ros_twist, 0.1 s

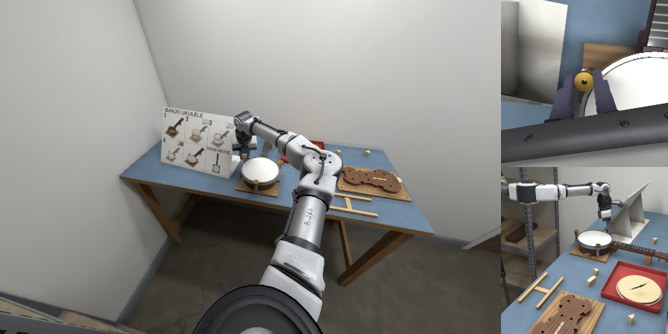R 911 99 93, 25 4 -97, 18 -98 0, 22. Base. Camera 253 8 606, 75 7 -66, 9 -100 0

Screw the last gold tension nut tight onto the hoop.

twist: {linear: {x: 0.000, y: 0.000, z: 0.000}, angular: {x: 0.00, y: 0.00, z: 0.00}}
gripper: {position: 0.032}
cmd_vel: {linear: {x: 0.000, y: 0.000}, angular: {z: 0.00}}
